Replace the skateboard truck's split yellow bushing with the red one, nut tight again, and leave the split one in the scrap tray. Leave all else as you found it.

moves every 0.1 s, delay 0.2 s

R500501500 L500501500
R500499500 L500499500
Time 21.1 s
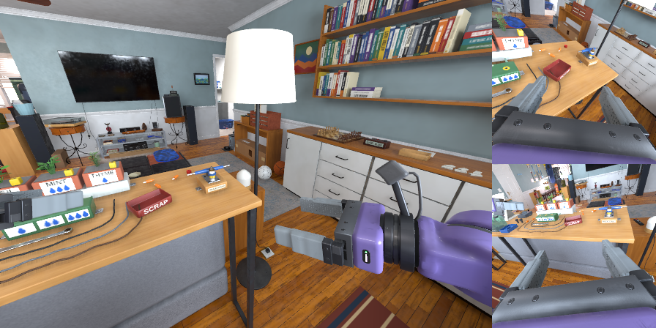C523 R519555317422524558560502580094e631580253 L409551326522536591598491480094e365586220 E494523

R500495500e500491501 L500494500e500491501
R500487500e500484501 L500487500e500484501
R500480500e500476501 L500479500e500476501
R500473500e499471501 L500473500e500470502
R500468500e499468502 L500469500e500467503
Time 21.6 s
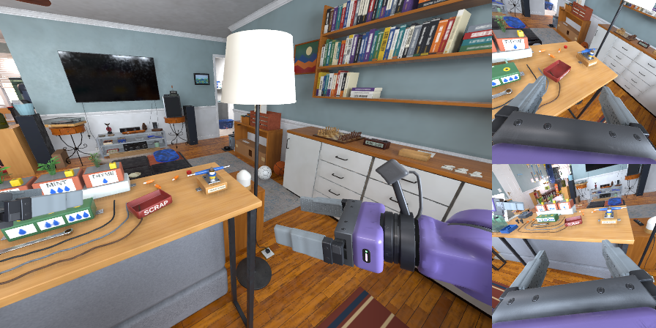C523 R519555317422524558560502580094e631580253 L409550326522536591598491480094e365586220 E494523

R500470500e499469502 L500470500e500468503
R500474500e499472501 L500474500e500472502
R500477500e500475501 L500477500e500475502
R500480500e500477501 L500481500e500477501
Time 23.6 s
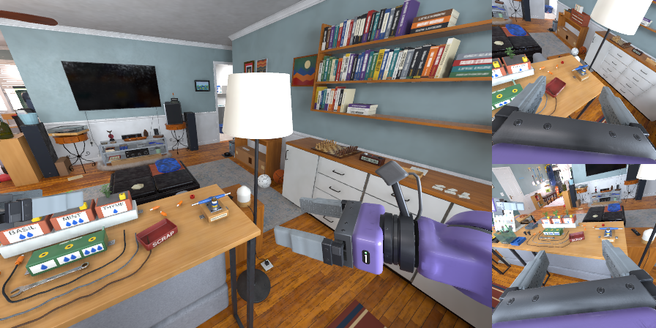C523 R519556317422524558560502580094e631580253 L409551326522536591598491480094e365586220 E494523

R482528526490505491484 L511540506487495502480
R472544541484507487500 L517563510479493503500
R466552549482509484490 L519576513474491504488
R464557552480510482500 L521582512472490504500
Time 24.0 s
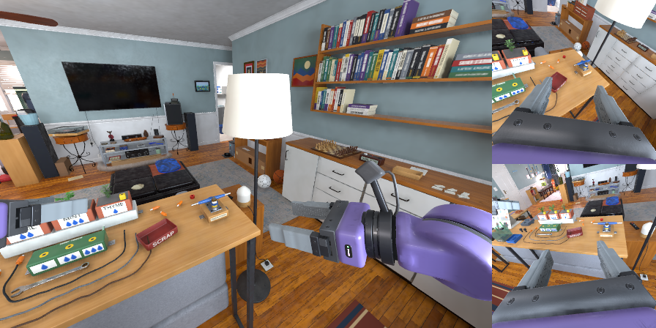C523 R516561322426533559563503578078e629576257 L412558327519543588598491483074e365585221 E494523

R464558552481511481491 L522583511472489505489
R465558551481512481500 L522582509473488505500
R465558551481513481491 L521578509474489505494
R466557550482513482500 L518567507478490505500
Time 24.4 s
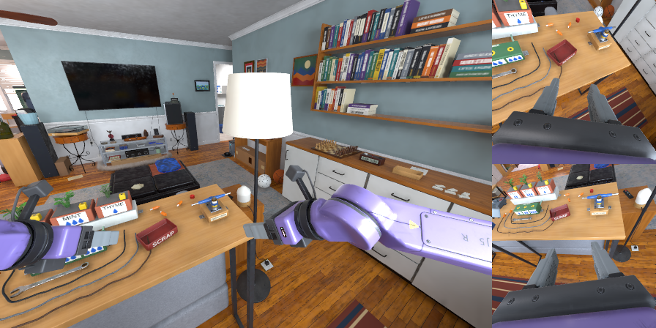C523 R504579338442559555572506569059e617558274 L419585331507570572600493498051e365578229 E494523

R467554548483513482495 L514552506482492504500
R471547541486511485500 L509532503
R477536531489509488500 L505515501495498501500
R486523518494506492500
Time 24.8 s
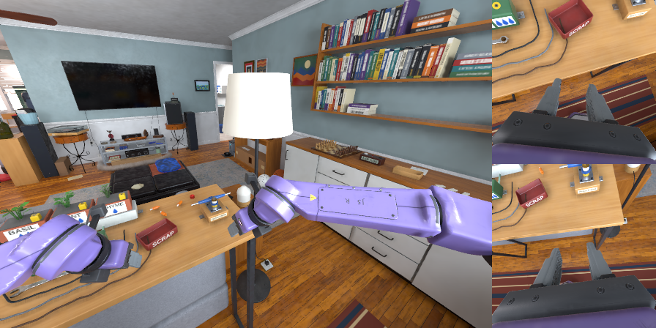C523 R493597355464580547582503557045e592548291 L425606333495585552599500510045e369569243 E494523

hold
hold
hold
hold
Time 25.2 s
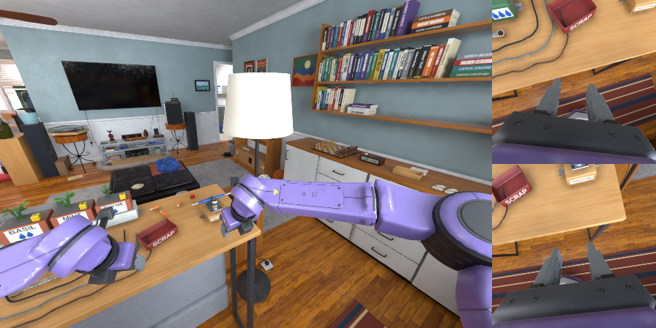C523 R489604362475587543586500551045e577548298 L426608334494587550599500511045e371567246 E494523

hold
hold
hold
L500501499
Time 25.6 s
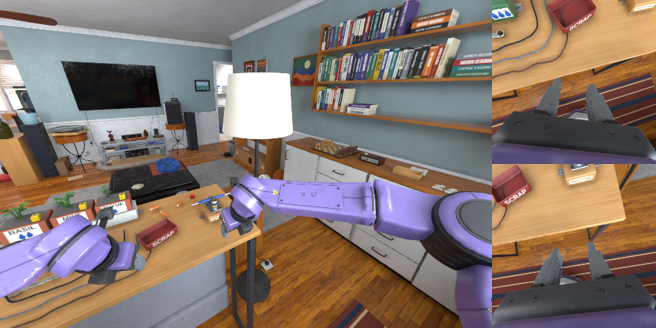C523 R489605362475587543586499551045e576548298 L425608334494587550599500511045e371567246 E494523

R500501500
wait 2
B503500500
L500501500 B511500502
B523500504
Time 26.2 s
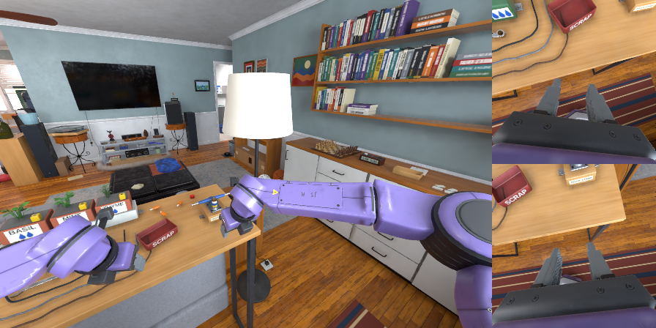C523 R489605362475587543586499551045e576548298 L425608334494587550599500511045e371567246 E494523

R500503503499500500500 B535500507
B546500508
B555501510
B561501511
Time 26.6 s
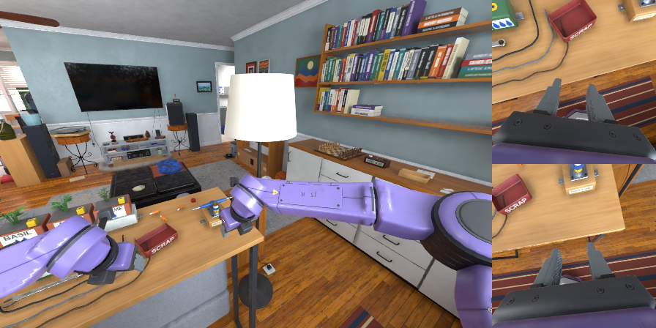C523 R489604362475586544586499551045e576548297 L425608334494586550599500511045e371568245 E494523

B565501511
B566501510
R500501501 B565501511
B562501510
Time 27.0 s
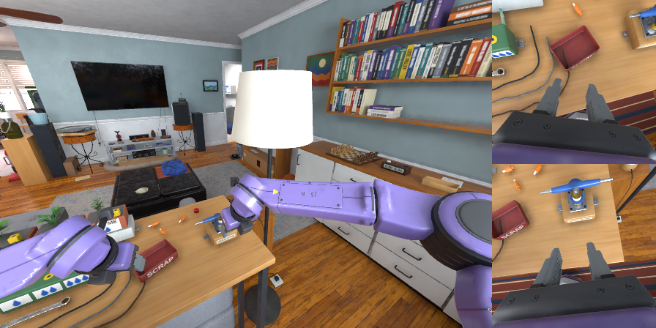C523 R489604362475587543586500551045e577548295 L425608334494586550599500511045e371567243 E494523

L500501499 B557501509
B549500508
B539500506
B528500505
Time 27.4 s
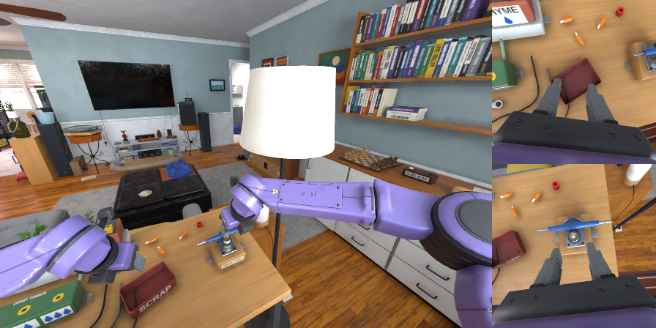C523 R489605362475587543586500551045e577548295 L425609333494587550599500511045e371567243 E494523

B516500504
hold
hold
hold
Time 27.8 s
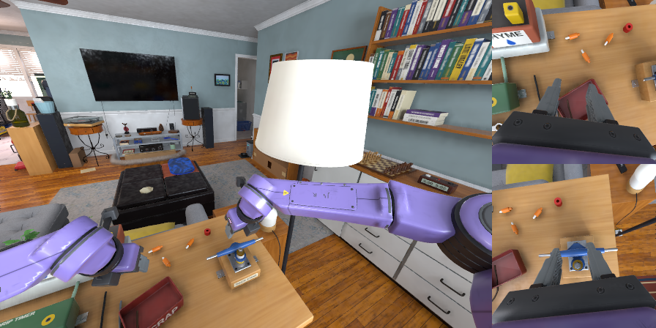C524 R497605357476588542586499551045e594547288 L434610329496587549599499511045e384565239 E494523

hold
hold
hold
hold
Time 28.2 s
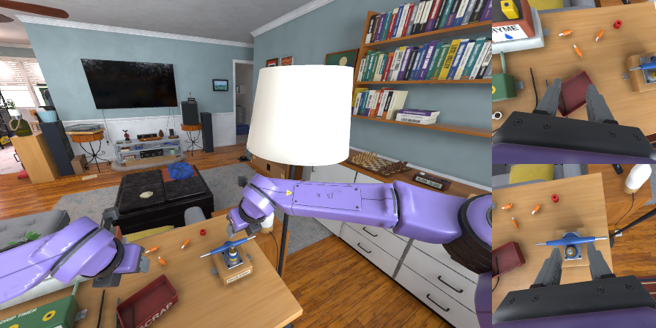C523 R494603359474586544586500551045e585548296 L431607331493586551599501511045e375565247 E494523

hold
hold
hold
hold
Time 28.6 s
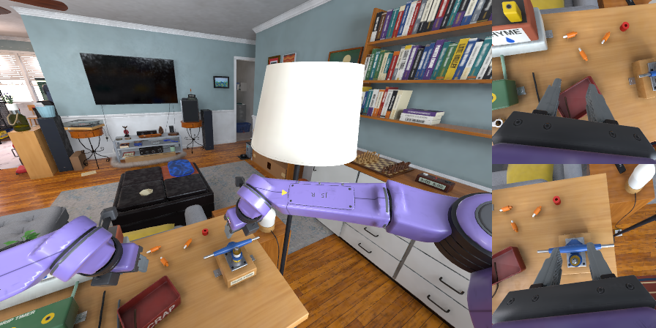C524 R495605358476587542586499551045e591547291 L432610330495587549599499511045e382565242 E494523

hold
R502502500
R497502498500500500500 L495504500 E504507
R498501498 E515530
